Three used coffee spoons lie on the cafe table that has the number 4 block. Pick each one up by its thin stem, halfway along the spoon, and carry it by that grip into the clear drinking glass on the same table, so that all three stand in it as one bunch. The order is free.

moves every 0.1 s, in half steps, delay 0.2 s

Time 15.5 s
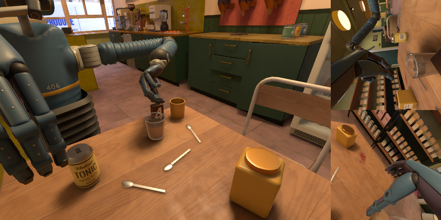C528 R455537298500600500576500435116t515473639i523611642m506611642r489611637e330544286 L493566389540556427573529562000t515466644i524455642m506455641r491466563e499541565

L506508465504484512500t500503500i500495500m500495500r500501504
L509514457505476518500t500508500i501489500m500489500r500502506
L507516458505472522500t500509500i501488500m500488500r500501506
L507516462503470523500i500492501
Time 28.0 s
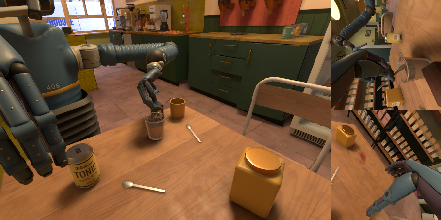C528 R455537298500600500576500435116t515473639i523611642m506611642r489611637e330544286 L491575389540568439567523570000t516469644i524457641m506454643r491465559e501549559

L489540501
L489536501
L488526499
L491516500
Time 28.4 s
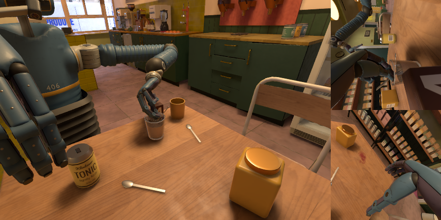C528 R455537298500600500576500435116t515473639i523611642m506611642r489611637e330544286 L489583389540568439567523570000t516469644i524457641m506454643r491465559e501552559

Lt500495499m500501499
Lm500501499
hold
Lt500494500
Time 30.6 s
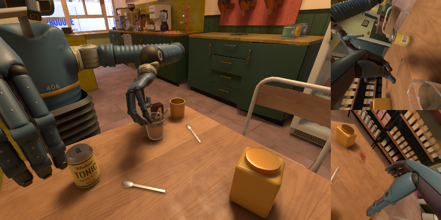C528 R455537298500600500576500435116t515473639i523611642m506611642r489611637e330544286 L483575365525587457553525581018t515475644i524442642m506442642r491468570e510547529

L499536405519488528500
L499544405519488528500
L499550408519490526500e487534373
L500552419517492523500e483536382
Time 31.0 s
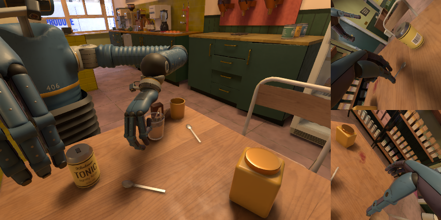C528 R454537298500600500576500435116t515473639i523611642m506611642r489611637e330544286 L481582345507596473541522588018t515475644i524442642m506442642r491468570e512547504

R497498504 L500550444509494513500e485540415
L499544469503496505500e488540443
L501524488
hold
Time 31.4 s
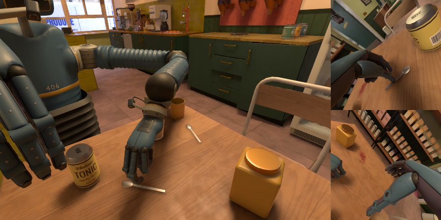C528 R454537297500600500576500435116t515473639i523611642m506611642r489611637e330544286 L481594330494598483534518592018t515475644i524442642m506442642r491468570e509551484

hold
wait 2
L499500503
hold
L501498506
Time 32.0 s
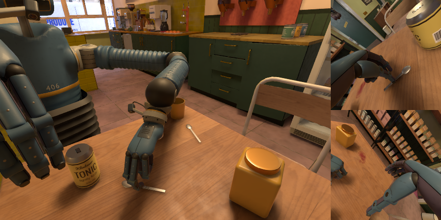C528 R454537298500600500576500435116t515473639i523611642m506611642r489611637e330544286 L481596329494598483534518592018t515475644i524442642m506442642r491468570e509552482

hold
hold
hold
L499508503
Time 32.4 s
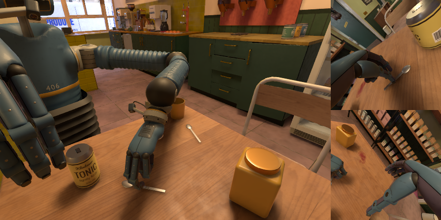C528 R454537298500600500576500435116t515473639i523611642m506611642r489611637e330544286 L481595330494598483533518592018t515475644i524442642m506442642r491468570e509552483

L500516504
L500520504500502500500
L500518504
L499516503
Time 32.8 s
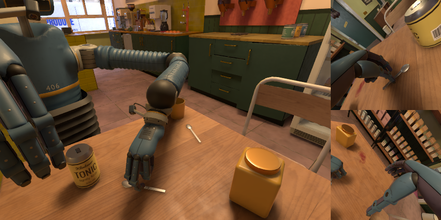C528 R454537298500600500576500435116t515473639i523611642m506611642r489611637e330544286 L482598330494598483534518592018t515475644i524442642m506442642r491468570e509553483

L499514503
L499510503
L499508503
hold
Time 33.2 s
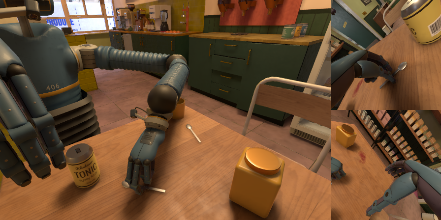C528 R454537298500600500576500435116t515473639i523611642m506611642r489611637e330544286 L482601330494598483534518592018t515475644i524442642m506442642r491468570e509556483

L499504503
hold
hold
L499508503
L498510501t500502500
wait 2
L499510503
hold
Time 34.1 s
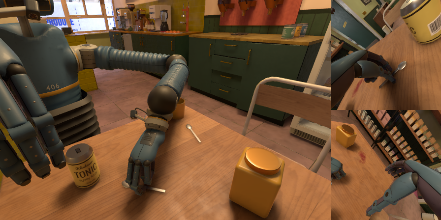C528 R454537298500600500576500435116t515473639i523611642m506611642r489611637e330544286 L482602330494598483534518592018t515475644i524442642m506442642r491468570e509556483

Lt500499500i500501500m500502500
Lt500495500i500504501m500505500
Lm500505500
Lt500495500i500505500m500505500
Lt500495500i500506500m500505500
Li500506500m500505500
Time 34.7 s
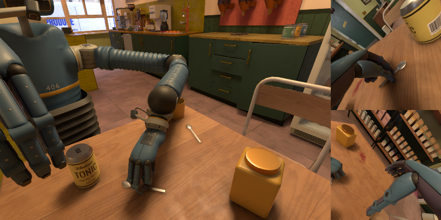C528 R454537298500600500576500435116t515473639i523611642m506611642r489611637e330544286 L482602330494598483534518592012t515473644i524445643m506447642r491468570e509556483

Lt500495500i500506500m500506500
Li500505499
Li500501499m500501499
hold
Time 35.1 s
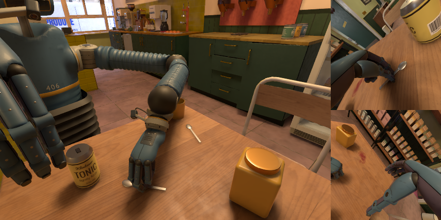C528 R454537298500600500576500435116t515473639i523611642m506611642r489611637e330544286 L482602330494598483534518592005t515472644i524452643m506453643r491468570e509556483

Lt500498500i499501500m500501500
Lt500494500i499504499m500504499r500500498
Lt500493500r500500496
hold
Li499503499r500499496
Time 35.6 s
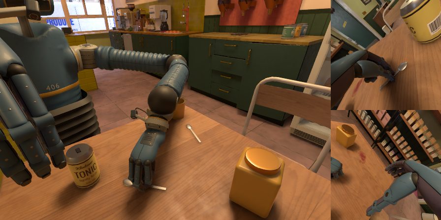C528 R454537298500600500576500435116t515473639i523611642m506611642r489611637e330544286 L482602330494598483534518592003t515472644i524454642m506455642r491468569e509556483

Lm500503498r500499496
hold
Lr500499497
hold
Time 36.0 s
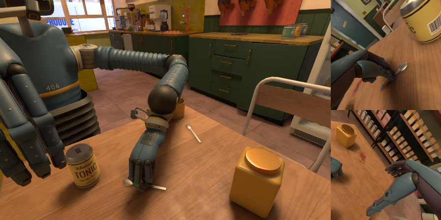C528 R454537298500600500576500435116t515473639i523611642m506611642r489611637e330544286 L482602330494598483534518592002t515472644i523455642m506455642r491467563e509556483

L499508503r500499497
L500506504
L500504504
L499502503
L499498503
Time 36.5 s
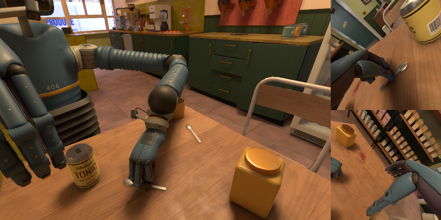C528 R454537298500600500576500435116t515473639i523611642m506611642r489611637e330544286 L482602331494598483534518592002t515472644i523455642m506455642r491466560e509556484

L497492504
L497486504
L498476501e495502478
L498472501e495498478
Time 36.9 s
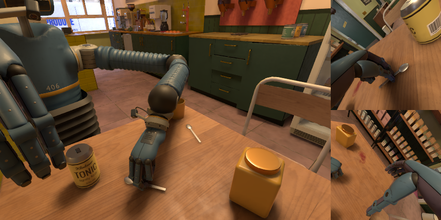C528 R454537298500600500576500435116t515473639i523611642m506611642r489611637e330544286 L482601331494598483534518592002t514471644i523455642m506454642r491466559e509556484

L499478503
hold
hold
hold
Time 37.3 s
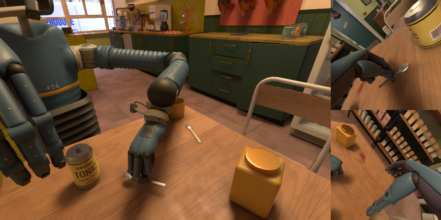C528 R454537298500600500576500435116t515473639i523611642m506611642r489611637e330543286 L482596331494598483534518592002t514471644i523455642m506454642r491466559e509553484

L498480510499500498500
L498460522497498495500
L501442540490498485500
L503436557485498476500
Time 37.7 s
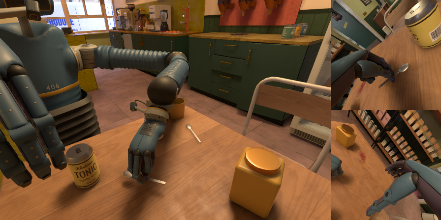C528 R454537298500600500576500435116t515473639i523611642m506611642r489611637e330543286 L482594332495598482534518592002t514471644i523455642m506454642r491466559e509552484

L503436566485498472500e508472557
L503442569484498470500t502493500m499505498r500499500
L503450569484496470500
L503456569484496470500
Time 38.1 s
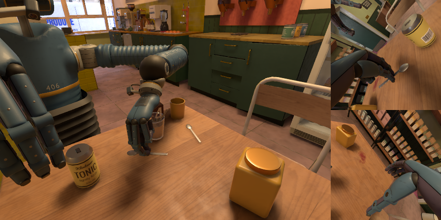C528 R454537298500600500576500435116t515473639i523611642m506611642r489611637e330543286 L484580343513595472536522591002t514471644i523455642m506454642r491466559e511545497

L503460569484498470500
L504464571483498468500t499495499i500502499m500501499
L504468572481498469500t499495500
L502476560485498476500e495510555
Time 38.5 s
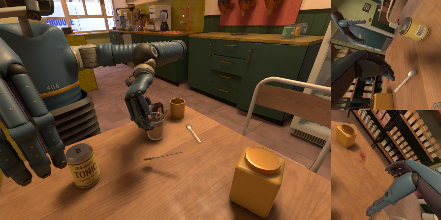C528 R454537298500600500576500435116t515473639i523611642m506611642r489611637e330544286 L486570357534586461539524589000t516468644i523456642m506458641r491465559e511541514

L501490531t500495500e498506517
hold
L497502499502500499500
L497500499t500499500i499501500m501500501r500500501
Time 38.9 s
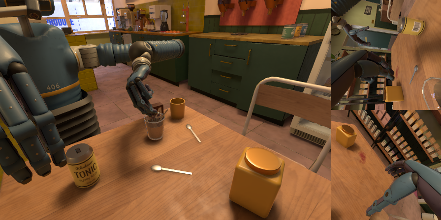C528 R454537298500600500576500435116t515473639i523611642m506611642r489611637e330544286 L488566367546576455542526587000t515466644i524456642m506457641r491465559e510542528

R496498502 Lr500501502
R496500502 L499502498501500502500m500499500r500501502
L509512482504500507500t500501500i500497500m500495500r500502504
L520522465510500515500t500506500i501490500m500489500r500502506
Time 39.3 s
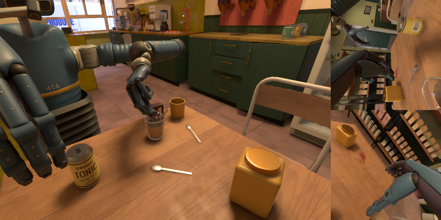C528 R455537298500600500576500435116t515473639i523611642m506611642r489611637e330544286 L488566366546576455542526587000t515467644i523455642m507457642r491466561e510542528

L527534452517500523500t499508500i501488500m500487501r500501507
L528540451519502528500i500490500m500490501r500501506
L525544453520502530500t500503500
L524544456520502530500
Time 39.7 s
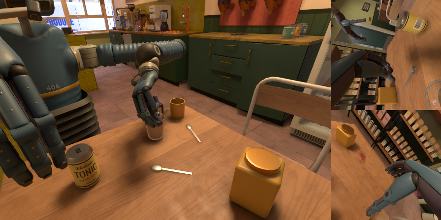C528 R455537298500600500576500435116t515473639i523611642m506611642r489611637e330544286 L492572359536586462539523589014t515473644i524445642m506445642r491468568e511541521

L523544458520502530500e502522418
L524548460520500530500
L523554463519500528500
L521560466519500526500
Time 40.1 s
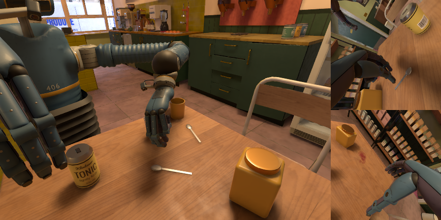C528 R455537298500600500576500435116t515473639i523611642m506611642r489611637e330544286 L497582350514596476536517592018t515475644i524442642m506442643r491469571e512542508

L515554476515500519500
L507542487508500511500e494536446
L503522496
hold
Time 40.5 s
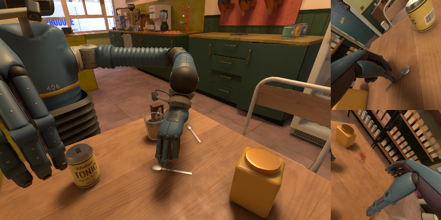C528 R455537298500600500576500435116t515473639i523611642m506611642r489611637e330544286 L500594344497599489534511594018t515475644i524442642m506441643r491469571e511549496

hold
hold
L498500501
hold
L497498499
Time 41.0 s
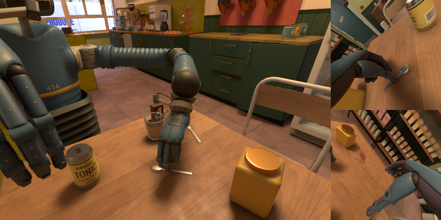C528 R454537298500600500576500435116t515473639i523611642m506611642r489611637e330544286 L500596343496599489533511594018t515475644i524442642m506441643r491469571e511549495

hold
hold
L499508503
L499516503
L499520503500498500500
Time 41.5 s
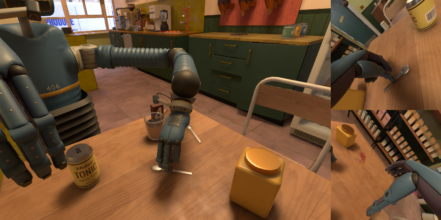C528 R454537298500600500576500435116t515473639i523611642m506611642r489611637e330544286 L500596343496599489533511594018t515475644i524442642m506441643r491469571e511549494

L501518502
L501516502
L498514501
L498510501
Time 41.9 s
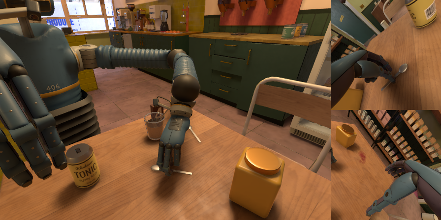C528 R455537298500600500576500435116t515473639i523611642m506611642r489611637e330544286 L500600343496599489533511594018t515475644i524442642m506441643r491469571e511551495

L498506501
L498504501
L498506501
hold
Lt499501500
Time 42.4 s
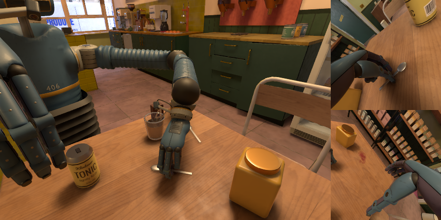C528 R454537298500600500576500435116t515473639i523611642m506611642r489611637e330544286 L500602343497599489532511594018t515475644i524442642m506441643r491469571e511552494

hold
hold
L497506504
L497508504
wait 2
Lm500505498
hold
Lm499505497
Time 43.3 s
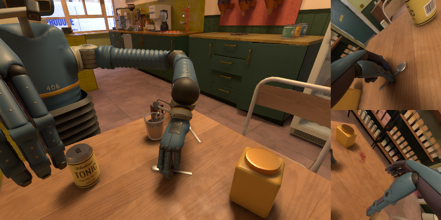C528 R454537298500600500576500435116t515473639i523611642m506611642r489611637e330544286 L500602343497599489532511594018t514475644i524442642m506441643r491469571e511553494

Lm499505497
Lm500505497
Lm500505497
Lm500505497
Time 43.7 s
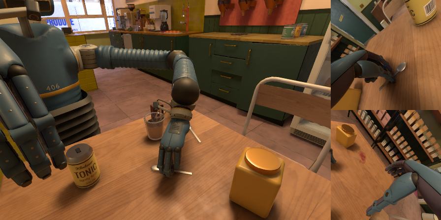C528 R454537298500600500576500435116t515473639i523611642m506611642r489611637e330544286 L500602343497599489532511594015t514475644i524442642m506448639r491469571e511553494

Lm500505497
Lm500505497
Lm500505497
Lm499504497
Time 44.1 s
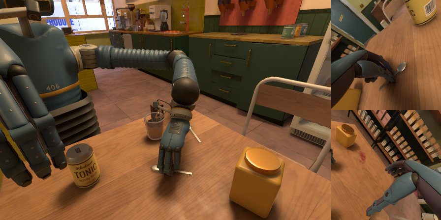C528 R454537298500600500576500435116t515473639i523611642m506611642r489611637e330544286 L500602343497599489532511594012t514475644i524442642m506455635r491469571e511553494

Lm499504497
L499506503t500501500m501482510
L501496502498500505500
L502482504495502512500t501501500
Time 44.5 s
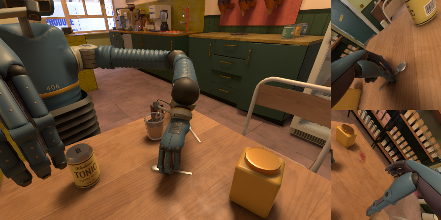C528 R454537298500600500576500435116t515473639i523611642m506611642r489611637e330544286 L500602343497599489532511594009t514475644i524442642m505460631r491469571e511553494

L505478504492506520500e495536482
L506480506491508525500
L507488505488508529500
L506500506490508528500
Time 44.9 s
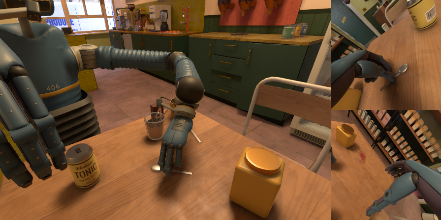C528 R455537298500600500576500435116t515473639i523611642m506611642r489611637e330544286 L501599343488598487533516593019t515475644i524442642m506442642r491469571e511555495

L507506505492506523500t499500500
L504504503495504516500
L499502503498502508500
hold
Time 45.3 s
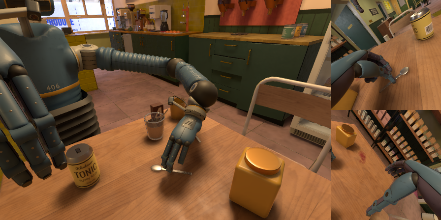C528 R455537298500600500576500435116t515473639i523611642m506611642r489611637e330544286 L501598344469593481534530589019t515475644i524442642m506441642r491469571e510564496

hold
L498500501500500500500
hold
L498508501
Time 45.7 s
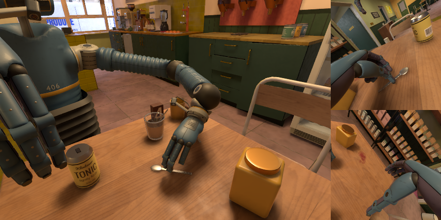C528 R454537298500600500576500435116t515473639i523611642m506611642r489611637e330544286 L501598344465592480534532589019t514475644i524442642m506441642r491469571e510567496

L499516503
L499518503
L501514502500498500500
L498510501
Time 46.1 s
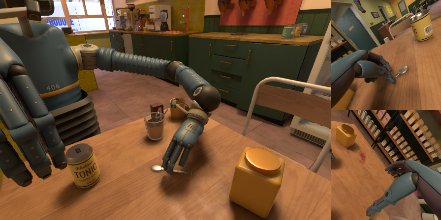C528 R455537298500600500576500435116t515473639i523611642m506611642r489611637e330544286 L501600344465592480534532589019t514475644i524442642m506441642r491469571e510568496

L498512501
hold
hold
hold
hold
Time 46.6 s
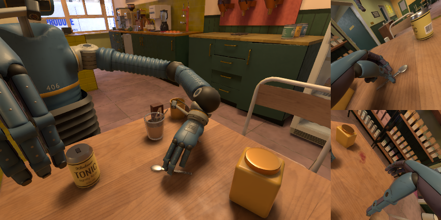C528 R454537298500600500576500435116t515473639i523611642m506611642r489611637e330544286 L502601344465592480533532589018t516474644i524442642m506441642r491469571e509568496

Lt499499500i500501500m500502500
Lt499495500i500505500m500505500
Lm500505500
Lt499495500i500505500m500505500
Lt499495500i500505500m500505500
Li500505500m500505500
